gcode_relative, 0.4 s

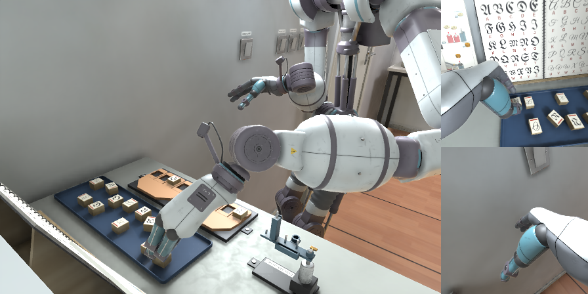R 335 -85 145, 82 -3 -58, -4 -100 0, 119, tips 21 -14 152, 30 130 154, 6 130 155. L 659 542 52, 33 -31 -89, -67 -74 1, 17, tips 22 -32 153, 23 -85 155, 9 -54 93. Base. Camera 684 1030 474, -23 -88 -41, -97 23 4

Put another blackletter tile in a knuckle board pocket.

T2 G91 G1 X1.5 Y-0.7 Z-6.9 A0.0 B0.0 C0.0 S17.3
